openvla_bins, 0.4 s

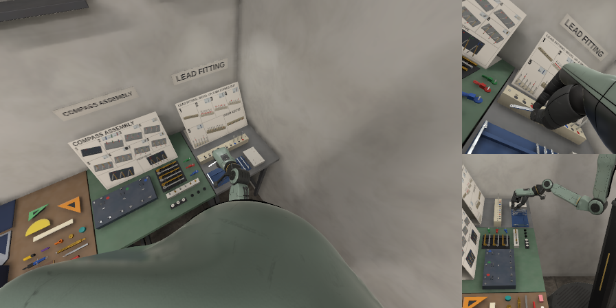R -77 38 917, -20 20 96, -40 -91 11, 0, tips 19 47 149, 22 66 150, 8 54 76, -14 52 67. Base. Head 14 56. Camera 1689, 0 -56 -83

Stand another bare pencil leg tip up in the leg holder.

116 122 125 164 105 49 0 128 128 128 128 128 128 128 128 128 128 128 128 128 128 128 128 128
